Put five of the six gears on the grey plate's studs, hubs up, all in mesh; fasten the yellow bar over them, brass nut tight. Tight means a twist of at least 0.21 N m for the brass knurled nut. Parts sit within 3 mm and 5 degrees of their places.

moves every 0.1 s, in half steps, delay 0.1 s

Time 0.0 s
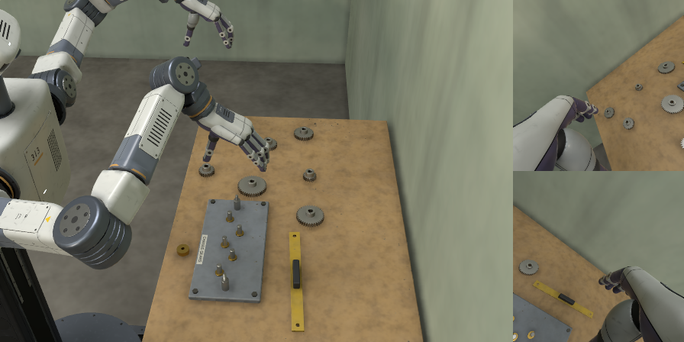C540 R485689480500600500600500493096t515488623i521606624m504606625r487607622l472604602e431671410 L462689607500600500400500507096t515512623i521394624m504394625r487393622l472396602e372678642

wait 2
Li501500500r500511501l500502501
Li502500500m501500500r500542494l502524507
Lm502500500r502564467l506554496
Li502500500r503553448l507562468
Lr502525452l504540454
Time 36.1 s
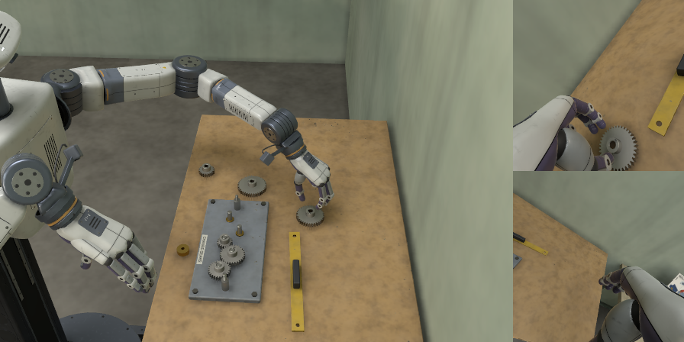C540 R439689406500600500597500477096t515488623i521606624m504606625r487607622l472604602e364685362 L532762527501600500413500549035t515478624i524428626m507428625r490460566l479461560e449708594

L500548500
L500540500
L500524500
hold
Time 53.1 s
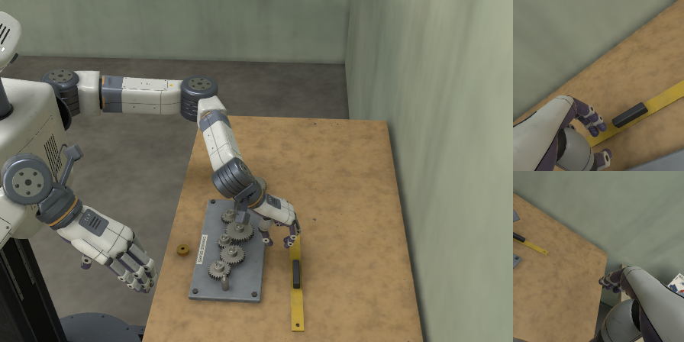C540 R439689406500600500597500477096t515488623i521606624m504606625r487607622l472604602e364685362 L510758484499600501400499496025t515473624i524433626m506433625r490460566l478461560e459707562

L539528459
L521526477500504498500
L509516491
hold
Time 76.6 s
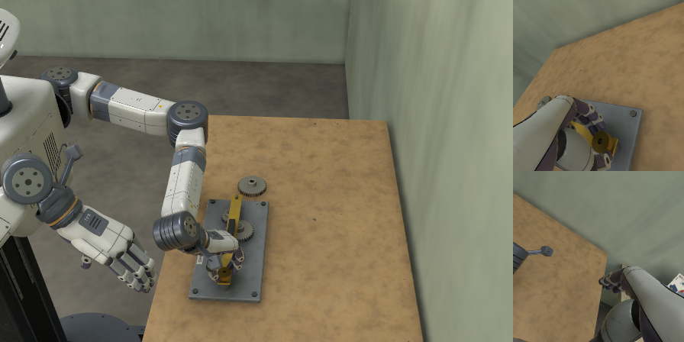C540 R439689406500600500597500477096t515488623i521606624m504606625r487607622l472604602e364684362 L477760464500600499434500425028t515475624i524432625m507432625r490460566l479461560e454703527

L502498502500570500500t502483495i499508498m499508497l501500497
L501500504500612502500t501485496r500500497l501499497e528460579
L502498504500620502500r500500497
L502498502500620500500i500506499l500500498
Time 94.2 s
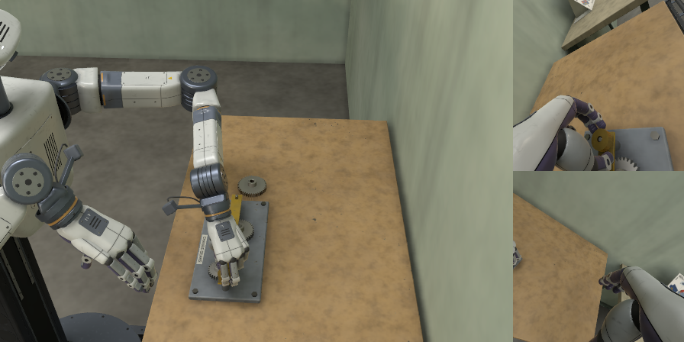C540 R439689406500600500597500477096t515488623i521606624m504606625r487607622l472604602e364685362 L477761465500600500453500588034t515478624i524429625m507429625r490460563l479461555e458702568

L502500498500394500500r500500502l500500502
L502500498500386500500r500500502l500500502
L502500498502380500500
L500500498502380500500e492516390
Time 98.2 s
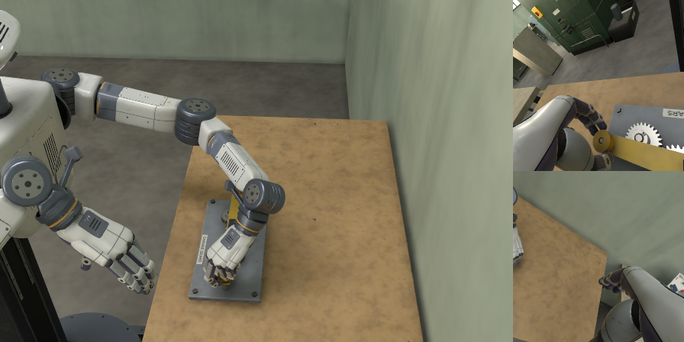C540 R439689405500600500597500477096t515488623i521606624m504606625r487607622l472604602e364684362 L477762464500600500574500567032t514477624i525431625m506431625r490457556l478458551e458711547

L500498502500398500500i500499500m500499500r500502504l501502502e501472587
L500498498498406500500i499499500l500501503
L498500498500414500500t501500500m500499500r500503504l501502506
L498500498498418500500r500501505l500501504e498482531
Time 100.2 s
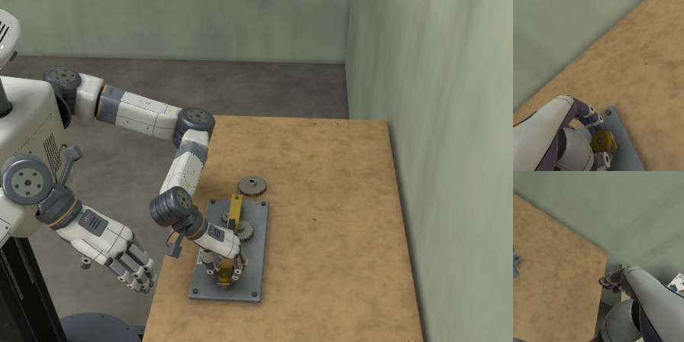C540 R439689406500600500597500477096t515488623i521606624m504606625r487607622l472604602e364684362 L477761464500600500401500511025t515474624i523434625m506434625r490460562l480461556e455721550

L500500502500614500500t501485497i500506499r500500497l500500498
L500500502500612500500t500484496i500507498m500508497l500500498e501474570
L500500500498604500500t499482495i499508498r499499497l500500498e502466550
L500500500498596500500t499483495m500509497l500499498
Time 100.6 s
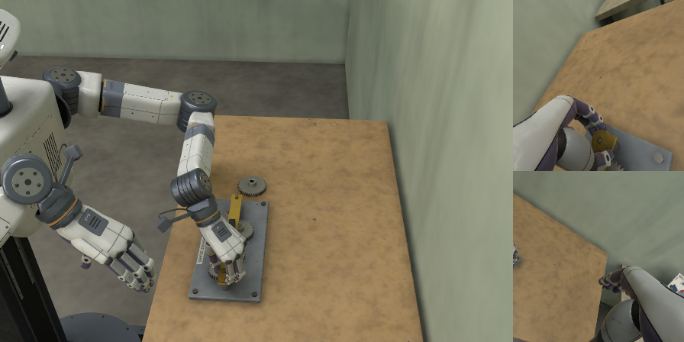C540 R439689406500600500597500477096t515488623i521606624m504606625r487607622l472604602e364684362 L477761464500600501433499574025t516473624i524434625m506434625r491460559l479460553e456716565

L500500500498592502500
L502500500498590502500t498483495r500499499l500499499
L500500500498592502500
L500500500498598500500t495486496m501506498r500498499l500499499
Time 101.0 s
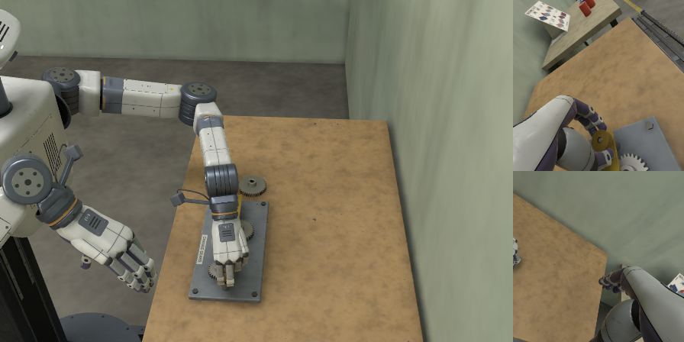C540 R439689406500600500597500477096t515488623i521606624m504606625r487607622l472604602e364684362 L477761464500600501492499600024t518473624i523434625m505435625r490459557l479459551e457713567

L498500500500602500500t496493498i500505499m501503499r500499500
L498500498500602500500t499499500i500501500m500501500r500501500l500500501
L496500501500584500500t500502500i500499500m500498500l500501501
L498500500500526500500t501503500i500497500m500497500e501492476
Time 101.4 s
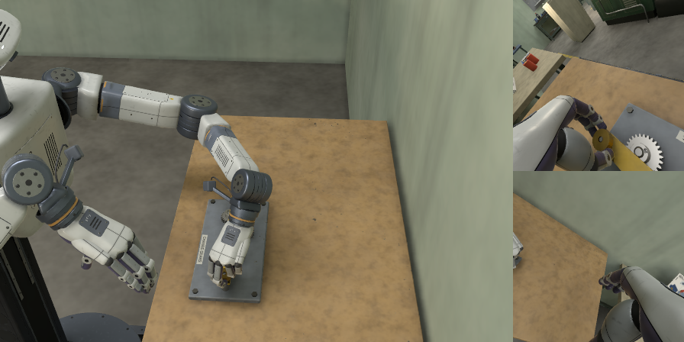C540 R439689406500600500597500477096t515488623i521606624m504606625r487607622l472604602e364684362 L477761464500600500556500583026t517474624i524433626m506435625r490458556l478458551e457715554

L500500500500464500500t500504500i500495500m500495500
L500500502500422500500
L501500504500406500500t497494500i500506500m501505500r500501509l501502508
L500498502500410498500t497494500i500506500m501505500e499484569
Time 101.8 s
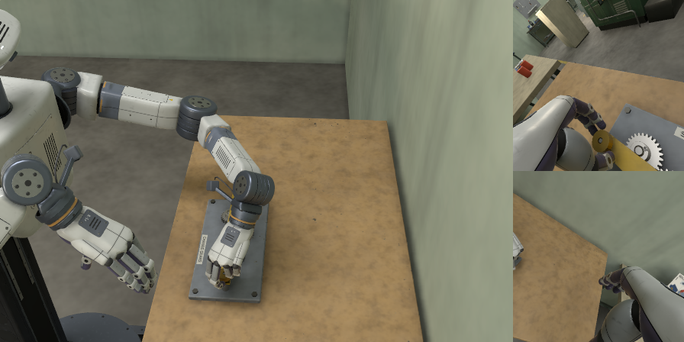C540 R439689406500600500597500477096t515488623i521606624m504606625r487607622l472604602e364684362 L477762464500600501547500588034t518478625i524428626m506430625r490459557l478459552e457715557

L500498498498428498500t498494500i500507500m501505500r500500508
L500500498498454500500t500499499i500503499m500502499
L500500500t502492498i499505499m500504498r500499500l500499500
Lt504484496i499507498m499507497r500500497l500500498
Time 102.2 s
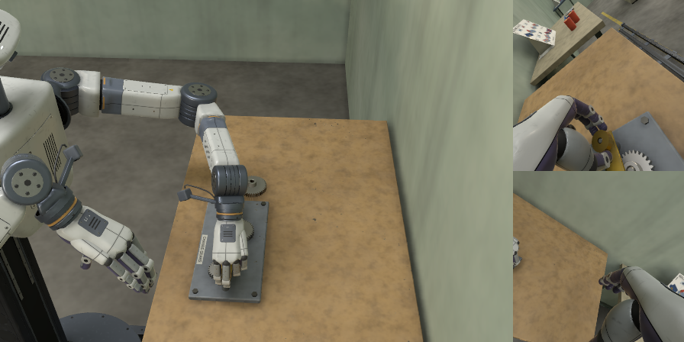C540 R439689406500600500597500477096t515488623i521606624m504606625r487607622l472604602e364684362 L477761464500600500499500600027t514475625i524434626m507433626r490460566l479461559e457713567

Lt504480495i498509498m499509497l501500497
Li498509497r500500497l501500497
L500498500500506498500t505474492i498513496m500512496r500500497l501499497
L500500500500520500500t506468487i498516494m500515493r500500497
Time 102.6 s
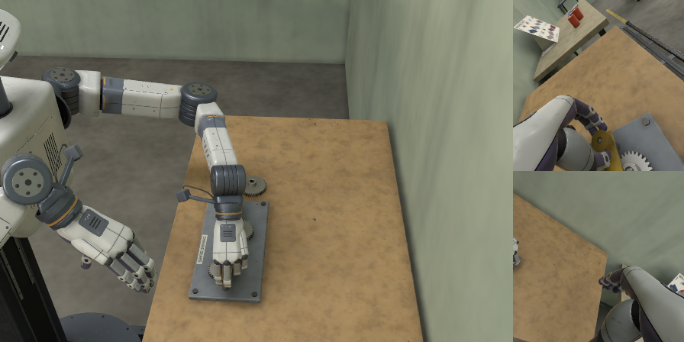C540 R439689406500600500597500477096t515488623i521606624m504606625r487607622l472604602e364684362 L477761464500600500497500600024t514474624i524434626m506434625r490460563l479461557e457713567

L500500500500534500500t506467487r500500497l500500498
L498500500500542500500t505467487i497518494m499516493r500500497l500500498
L496498501500546500500l500500498
L496498501500546500500
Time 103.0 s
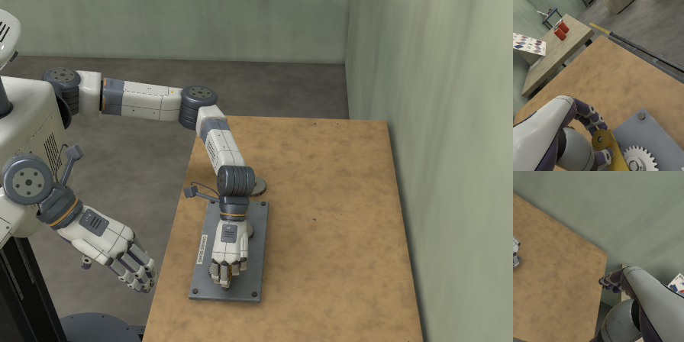C540 R439689406500600500597500477096t515488623i521606624m504606625r487607622l472604602e364684362 L477762464500600500517500599023t518472624i525434625m506435625r490460559l479460554e457714564

L496498501500546500500t500468487r499499498l500499498
L494498501500546500500e503494463
L494498501502548500500t495469487i497520493m501513494
L494498501502548500500t493469487m501512495r500498499l500499499
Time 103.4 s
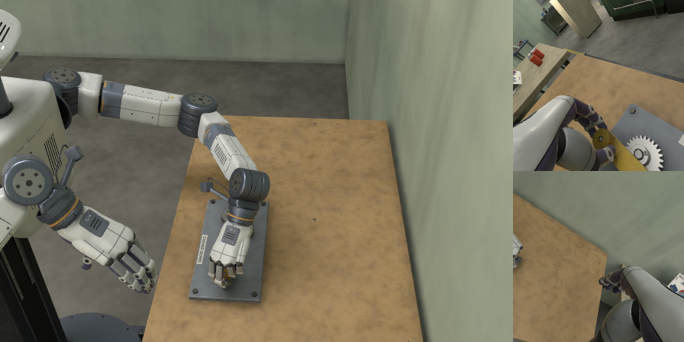C540 R439689406500600500597500477096t515488623i521606624m504606625r487607622l472604602e364684362 L478761464500600499546501589021t523471624i524433626m505437625r490459557l479460552e457715558

L494498503500540502500
L494498503500524502500t490469487
hold
Lt488469487
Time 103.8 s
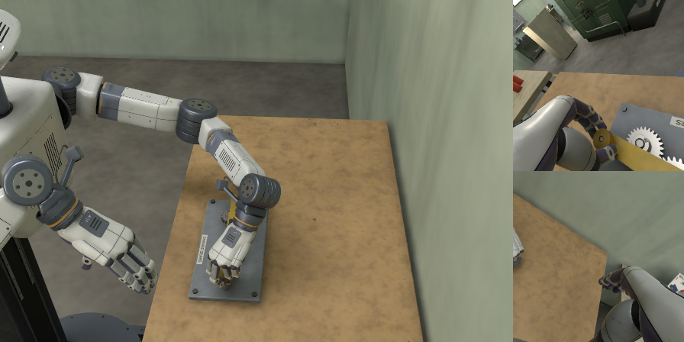C540 R439689406500600500597500477096t515488623i521606624m504606625r487607622l472604602e364684362 L478761464500600499567501574021t525471624i523434626m505438625r490458556l478459551e457714550

hold
Lt492474490i498516495m500509496
Lt495490498i500506499m500504499
Lt500501500i500499500m500499500
Lt500503500i500497500m501497500
L495500505t500505500i500495500m501495500
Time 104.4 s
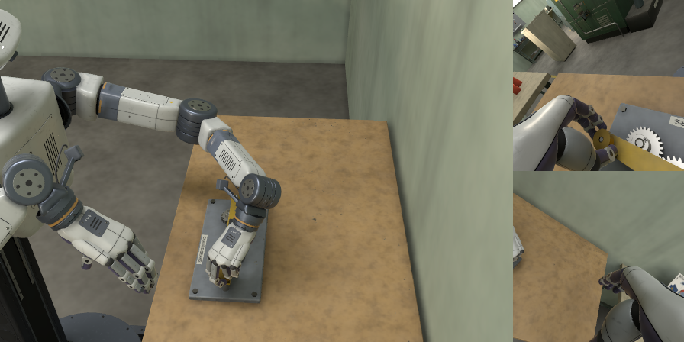C540 R439689406500600500597500477096t515488623i521606624m504606625r487607622l472604602e364684362 L477761464499600499567501574024t525473624i524432626m504436625r490457556l478459551e457714550

Lt495505500i500495500m501494500r500502503l501502502
Lt493503500i500498500m501494500r500502506l501502505
Lt492501500r500502506l500501504
L500498498t495504500i500497499m501495500r500500503l500501503
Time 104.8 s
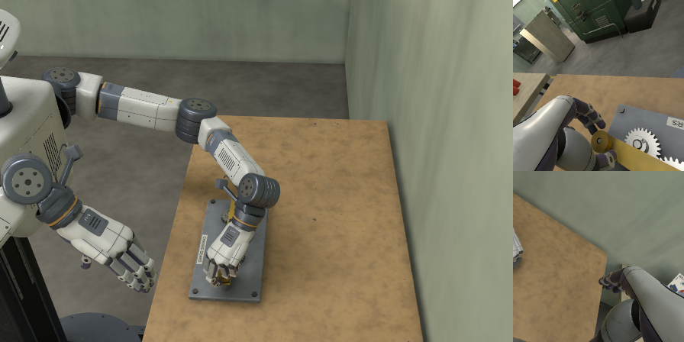C540 R439689406500600500597500477096t515488623i521606624m504606625r487607622l472604602e364684362 L477761464499600500568501573034t520478624i523428626m506429625r490460560l479461554e457714550

L500478498t497516500i500485499m500485500r500500502l500500502
L500452500t498527500i500473499m500475500r500500502
L499428508500498498500t499527500i500473500m500471501l500500502
L496418519500492498500t500519499m500478500r500500502e510456529
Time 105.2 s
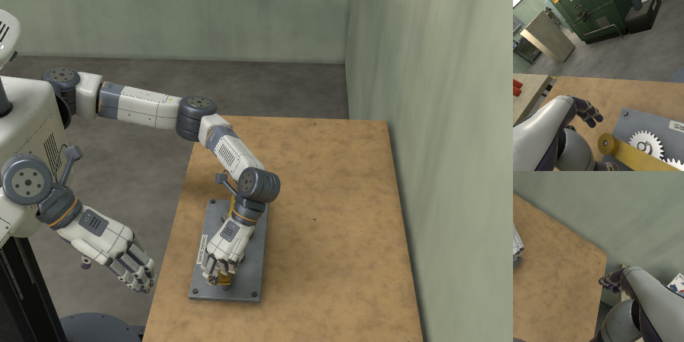C540 R439689406500600500597500477096t515488623i521606624m504606625r487607622l472604602e364684362 L477755464500600500568500573072t515496625i524409626m506410626r490460563l478461557e458712550

L494424543500482500500t500511498r500500502l500500502
L489438568500474502500i500497499r500500502
L487456586500468502500i500497499l501500502
L486466593500464500500
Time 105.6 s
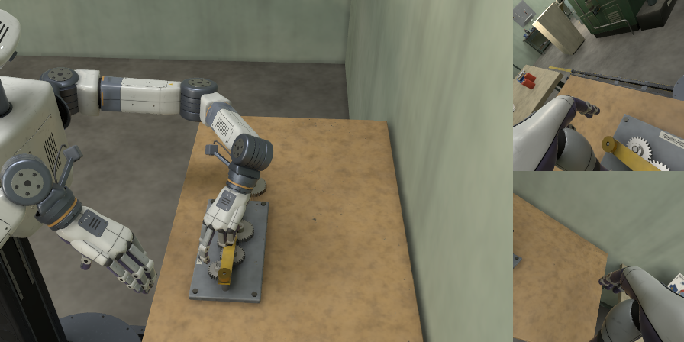C540 R439689406500600500597500477096t515488623i521606624m504606625r487607622l472604602e364684362 L475741474500600500557500582096t515512623i524396625m506394626r490460566l478461559e459706562

L486472591500462500500
L484476581500466502500e470486599
L488480564500474502500e474482576
L494486545500482500500e479488553
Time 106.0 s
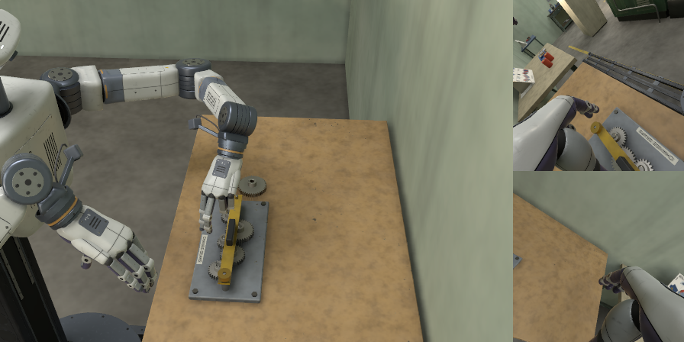C540 R439689406500600500597500477096t515488623i521606624m504606625r487607622l472604602e364684362 L472735492500600500535500594096t515512623i524394624m506394626r490460566l479461560e454704585

L497492525500490500500
hold
L500500500
hold
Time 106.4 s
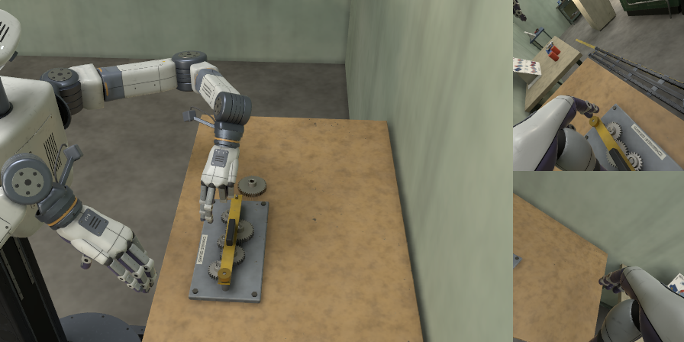C540 R439689406500600500597500477096t515488623i521606624m504606625r487607622l472604602e364685362 L472734497500600500529500596096t515512623i524394624m506394626r490460566l479461560e451702592

hold
hold
hold
hold
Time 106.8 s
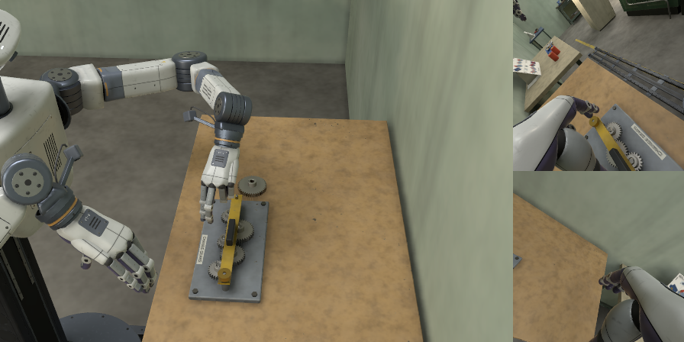C540 R439689406500600500597500477096t515488623i521606624m504606625r487607622l472604602e364684362 L472734496500600500529500596096t515512623i524394624m506394626r490460566l479461560e451702592

hold
hold
hold
hold
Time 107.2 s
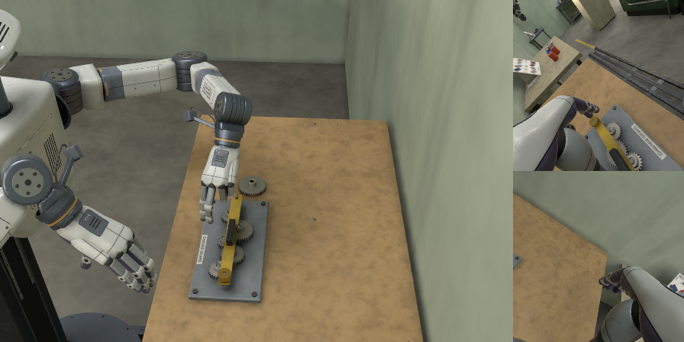C540 R439689406500600500597500477096t515488623i521606624m504606625r487607622l472604602e364684362 L472734496500600500529500596096t515512623i524394624m506394626r490460566l479461560e451702592

done
